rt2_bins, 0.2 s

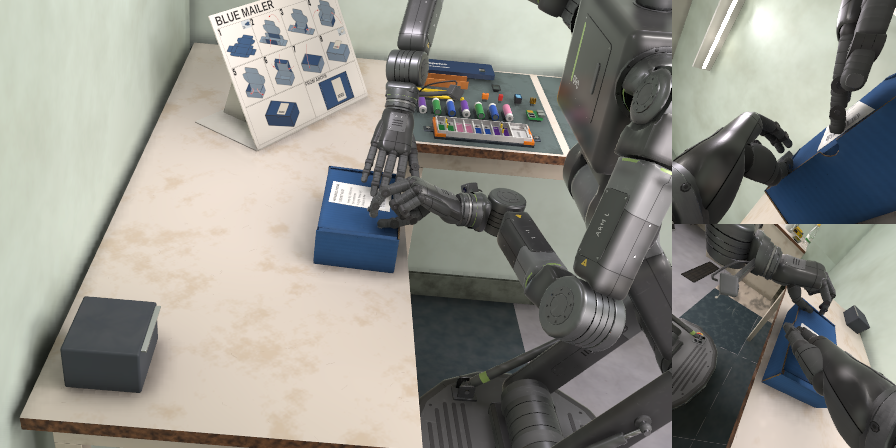R 357 -105 879, 1 -1 -100, 18 98 -1, 30, tips 56 104 74, 27 144 97, -1 154 101, -17 145 98, -40 124 84. L 399 84 910, 83 18 -53, -54 4 -84, 13, tips 14 -36 122, 24 -64 125, 6 -64 125, -10 -40 66, -21 -39 60. Base. Camera 549 1309 1694, -5 -83 -55, -100 0 9

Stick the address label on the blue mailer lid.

0 129 128 128 128 128 128 180 128 128 128 128 128 128 132 130 125 128 128 128 128 128 128 128 128 128 128 128 128 196 129 129 128 128 128 128 128 128 128 128 128 128 128 128 128 128 128 128
